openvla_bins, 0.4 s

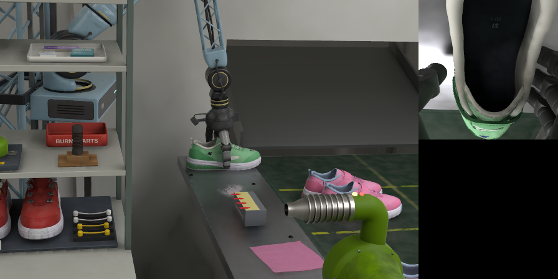R 45 56 2400, 6 95 31, -19 -30 94, 104, tips 0 -66 176, 30 62 178, 0 62 178, -30 62 178. Base. Camera 802, 4 -95 -30

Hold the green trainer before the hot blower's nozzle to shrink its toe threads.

128 129 128 128 128 128 163 128 131 128 128 125 128 128 125 128 128 125 128 128 128 128
